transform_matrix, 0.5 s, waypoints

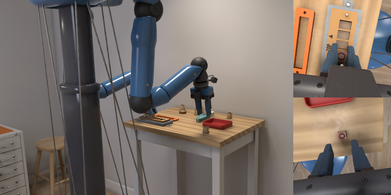R 350 -290 103, 17 0 -98, 3 -100 0, 37. L 367 43 57, 4 -40 -92, -100 2 -5, 20. Base. Camera -938 -1134 475, 72 67 -19, 68 -74 -4
right matrix: 0.985 0.027 0.173 0.350 0.027 -1.000 0.004 -0.290 0.173 0.001 -0.985 0.103; gripper: 0.037
left matrix: -0.036 -0.998 0.044 0.367 -0.916 0.016 -0.400 0.043 0.398 -0.055 -0.916 0.057; gripper: 0.020
base: 0.000 0.000 0.000

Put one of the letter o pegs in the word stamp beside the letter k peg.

right matrix: 0.985 0.027 0.172 0.350 0.027 -1.000 0.004 -0.290 0.172 0.001 -0.985 0.103
left matrix: -0.014 -1.000 -0.007 0.370 -0.884 0.016 -0.466 0.046 0.466 0.000 -0.885 0.048; gripper: 0.000
